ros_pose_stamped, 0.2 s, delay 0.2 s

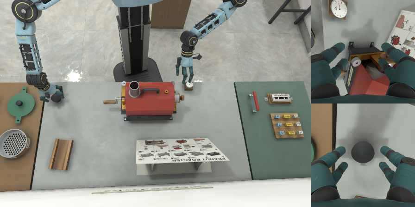R 294 -585 877, 0 1 -100, 0 100 1, 65, tips 18 -41 131, 19 41 131, -19 43 131, -19 -42 131. L 432 141 998, 49 -13 -86, 87 1 50, 68, tips 19 42 131, 19 -42 131, -19 -42 131, -19 42 131. Base. Camera 881 -247 2026, -31 17 -93, 30 95 8
right_pose: {position: {x: 0.2941, y: -0.5855, z: 0.8766}, orientation: {x: -0.002, y: -1.000, z: -0.003, w: 0.001}}
right_gripper: {position: 0.0652}
right_thumb: {thumb_x: 0.0185, thumb_y: -0.0408, thumb_z: 0.1311}
right_index: {index_x: 0.0186, index_y: 0.0406, index_z: 0.1308}
right_middle: {middle_x: -0.0186, middle_y: 0.0427, middle_z: 0.1314}
right_ring: {ring_x: -0.0186, ring_y: -0.0416, ring_z: 0.1311}
left_pose: {position: {x: 0.4317, y: 0.1413, z: 0.9985}, orientation: {x: 0.689, y: 0.675, z: 0.137, w: 0.226}}
left_gripper: {position: 0.0684}
left_thumb: {thumb_x: 0.0189, thumb_y: 0.0423, thumb_z: 0.1313}
left_index: {index_x: 0.0186, index_y: -0.0423, index_z: 0.1307}
left_middle: {middle_x: -0.0186, middle_y: -0.0415, middle_z: 0.1306}
left_ring: {ring_x: -0.0186, ring_y: 0.0417, ring_z: 0.1312}
base: {forward: 0.0000, left: 0.0000, turn_left: 0.000}

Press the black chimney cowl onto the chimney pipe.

right_pose: {position: {x: 0.2943, y: -0.5858, z: 0.8548}, orientation: {x: -0.002, y: -1.000, z: 0.000, w: 0.001}}
right_gripper: {position: 0.0502}
right_thumb: {thumb_x: 0.0185, thumb_y: -0.0328, thumb_z: 0.1311}
right_index: {index_x: 0.0186, index_y: 0.0325, index_z: 0.1308}
right_middle: {middle_x: -0.0186, middle_y: 0.0360, middle_z: 0.1314}
right_ring: {ring_x: -0.0186, ring_y: -0.0338, ring_z: 0.1311}
left_pose: {position: {x: 0.4318, y: 0.1414, z: 0.9984}, orientation: {x: 0.689, y: 0.675, z: 0.137, w: 0.226}}
left_gripper: {position: 0.0682}
left_index: {index_x: 0.0186, index_y: -0.0420, index_z: 0.1307}
left_middle: {middle_x: -0.0186, middle_y: -0.0419, middle_z: 0.1306}
left_ring: {ring_x: -0.0186, ring_y: 0.0421, ring_z: 0.1312}
base: {forward: 0.0000, left: -0.0001, turn_left: 0.000}
